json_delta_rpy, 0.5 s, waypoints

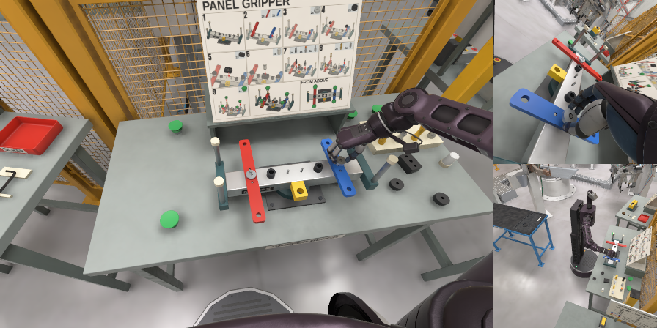R 451 -322 101, 0 0 -100, 18 98 0, 21, tips 12 22 105, 19 55 105, 5 55 105, -9 36 47, -18 35 43. Base. Head -8 55. Camera 123 -13 605, 57 -8 -82, -14 -99 0

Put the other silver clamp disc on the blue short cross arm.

{"arm": {"position": {"x": -0.1, "y": 0.0, "z": -13.4}, "grip": 0.07, "thumb": {"thumb_x": 1.0, "thumb_y": 10.6, "thumb_z": -3.0}, "index": {"index_x": -0.9, "index_y": -6.5, "index_z": -1.7}, "middle": {"middle_x": 0.0, "middle_y": -3.6, "middle_z": -1.2}, "ring": {"ring_x": -0.3, "ring_y": -0.6, "ring_z": 0.4}, "little": {"little_x": 0.5, "little_y": -0.8, "little_z": 0.1}}, "base": {"forward": -0.1, "left": 0.1, "turn_left": 0.0}, "head": {"pan": 0.1, "tilt": 0.0}}
